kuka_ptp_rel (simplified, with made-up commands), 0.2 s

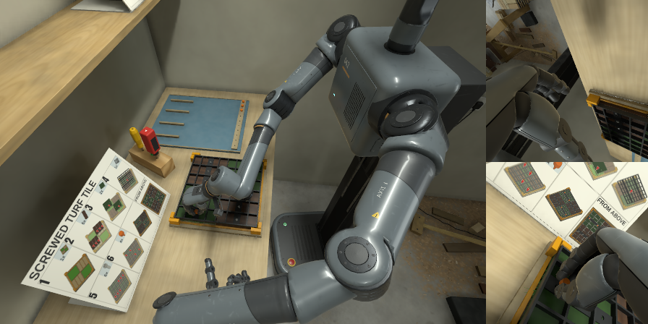R joints 48 -3 -69 56 4 -72 87, 597 129 932, 4 -1 -100, 98 -17 4, 5, tips 17 35 124, 24 56 125, 6 56 124, -14 43 56. L joints 53 66 -70 55 136 -106 114, 486 367 1037, -3 -97 -24, 76 -18 63, 94, tips 17 8 123, 29 -101 125, 6 -103 125, -13 -40 67. Torso joints 826. Base. Camera 448 561 1726, -3 -63 -77, -100 5 0

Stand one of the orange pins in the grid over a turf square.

R: PTP_REL {A1 0.52, A2 0.11, A3 -0.87, A4 -0.76, A5 0.83, A6 0.75, A7 0.58}
R: GRIP(0.0)
L: PTP_REL {A1 0.01, A2 0.01, A3 -0.01, A4 0.08, A5 0.00, A6 0.06, A7 0.07}
L: GRIP(93.9)
